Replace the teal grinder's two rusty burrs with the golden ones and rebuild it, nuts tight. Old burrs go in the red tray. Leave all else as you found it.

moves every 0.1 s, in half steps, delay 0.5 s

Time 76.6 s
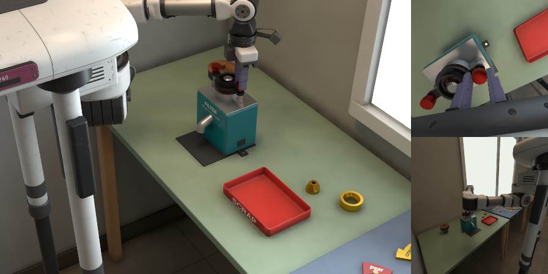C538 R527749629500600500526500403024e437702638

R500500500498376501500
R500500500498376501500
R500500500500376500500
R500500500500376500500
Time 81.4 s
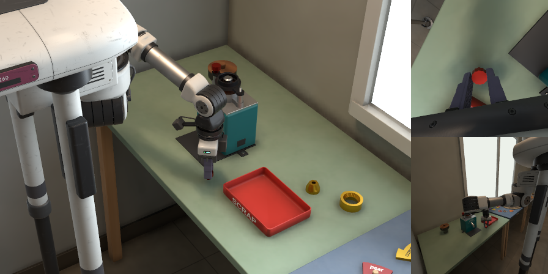C538 R506797595500600500511500599024e434705637

hold
hold
hold
hold
hold
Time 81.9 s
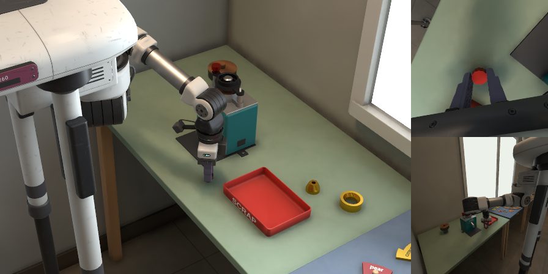C538 R506799595500600500513500599024e434706637

R502496499
R500484500
R501466502500504500500
R501430507500528500500
R501398513500558500500e479420489
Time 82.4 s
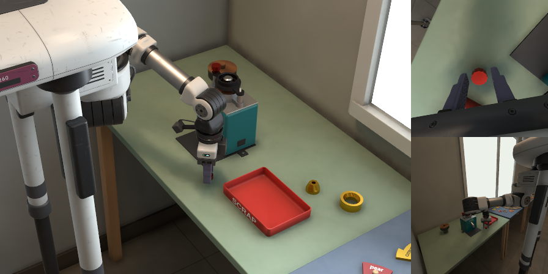C538 R506800595500600500513500599038e434706637

R503382527500584500500e466410482
R503380543500600500500e456424477
R506390558500606500500e453446477
R507404568500608500500e457474482
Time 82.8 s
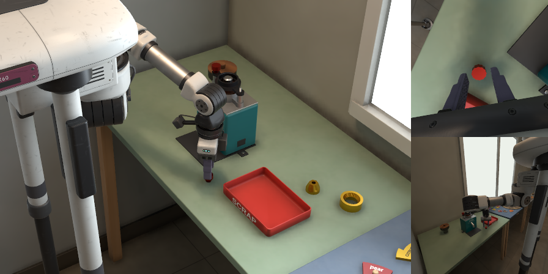C538 R506794595500600500515500599038e434704637

R508418578500608500500e462504491
R507428587501608502500e473516497
R508440597501608502500
R509448604501606502500
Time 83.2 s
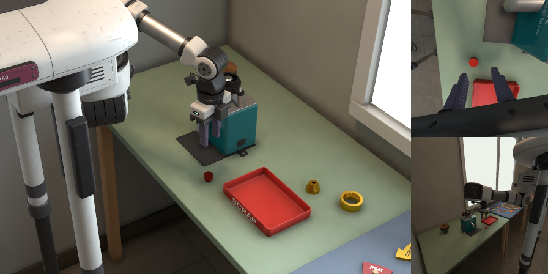C538 R507773600500600500563500578038e427687634

R510458614500606500500
R509468622500606500500
R510484617503590500500
R508500600503568500500
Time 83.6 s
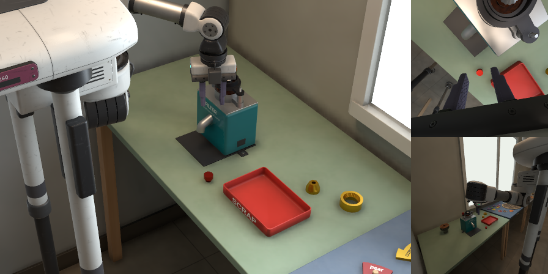C538 R508755616500600500599500511038e419685631

R506518564503542500500
R501530531501522502500
R502526509
R501512502
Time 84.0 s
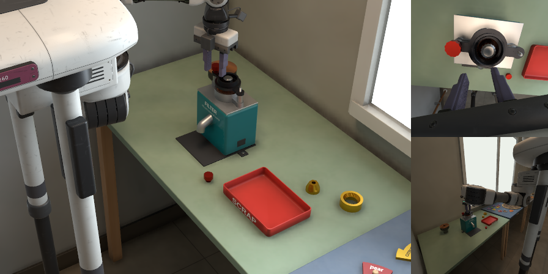C538 R510745642500600499574499433038e420689632

hold
hold
R500504500502500499478
R500508500502500499462
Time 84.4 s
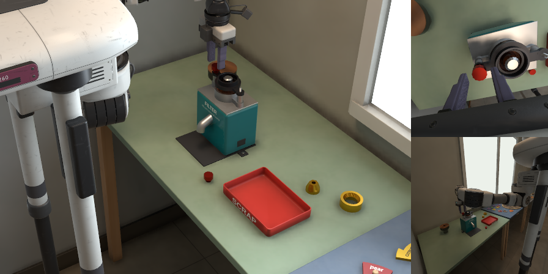C538 R511749654500600499553500415038e423693634

hold
hold
hold
hold
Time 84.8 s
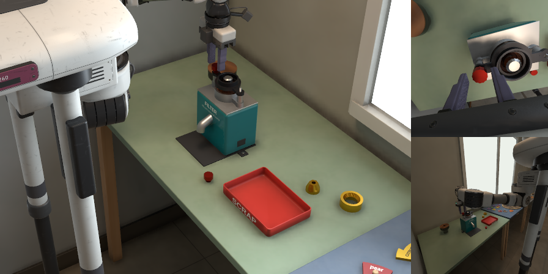C538 R511749654500600500553500415038e423694634

hold
R500500500500492500500
R500500500500452500500
R500500500500408500500
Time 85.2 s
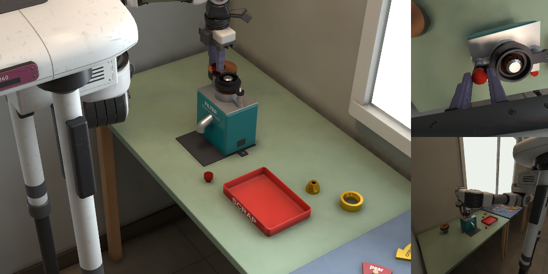C538 R511750654500600500553500415025e423695634

R500500500499384498500
R500500500499380498500
R500500500499380498500
R500500500499380498500
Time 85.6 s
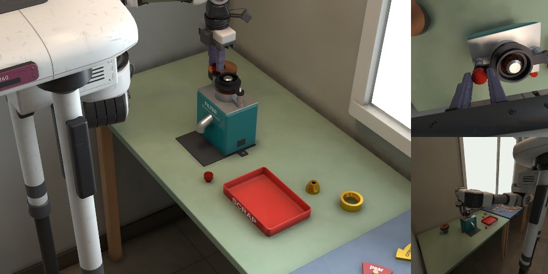C538 R511750654500600500557500418025e423695634

R500500500499380498500
R500500500499380498500
R500500500500380500500
R500500500500380500500
